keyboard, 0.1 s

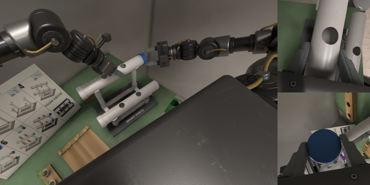R 23 435 463, -97 25 2, 23 93 -29, 56. L -92 430 374, 47 84 27, 62 -9 -78, 49. Base. Head -33 59. Camera 663, 0 85 52, 100 0 0

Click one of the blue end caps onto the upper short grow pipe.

R> a2 s1 x10 L> d2 w2 x10
